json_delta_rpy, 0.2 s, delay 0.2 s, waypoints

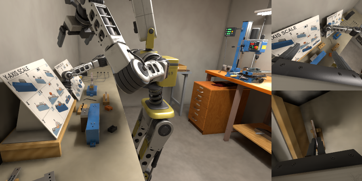R 576 -133 24, 14 35 -93, 2 -94 -35, 7. L 423 189 452, 41 -62 -67, -79 -60 8, 110. Base. Camera 306 912 480, -20 -93 -32, -98 20 5

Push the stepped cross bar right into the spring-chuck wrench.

{"right": {"position": {"x": 0.0, "y": 0.0, "z": 18.0}, "grip": 0.00}, "left": {"position": {"x": 0.6, "y": -0.9, "z": 0.2}}, "base": {"forward": -0.2, "left": 0.0, "turn_left": 0.0}}
